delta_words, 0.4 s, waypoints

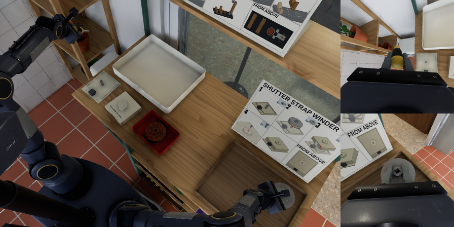R 455 1049 187, 77 60 21, 26 0 -97, 27. L -417 790 838, 5 71 70, 62 53 -58, 28. Base. Camera 1157, 0 88 47, 100 0 0

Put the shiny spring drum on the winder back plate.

R left 44 up 39 away 33 ccw 5 close 27 L right 0 tipaway 0 close 28 B500500500
